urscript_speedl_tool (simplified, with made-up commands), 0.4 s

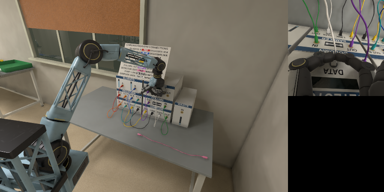R 121 516 1048, 5 97 22, -95 -2 31, 0, tips 0 -15 159, 30 126 156, 0 7 161, -30 126 156. Base. Camera 774, 2 45 89, 100 -4 0

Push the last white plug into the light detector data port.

speedl(in_tool([0.002, 0.000, 0.001, 0.00, 0.00, 0.00]), a=5)
rq_move(204)
set_thumb([0.000, -0.065, 0.025])
set_index([0.000, 0.000, 0.000])
set_middle([0.000, 0.051, 0.026])
set_ring([0.000, 0.000, 0.000])
set_base([0.000, 0.000, 0.000])
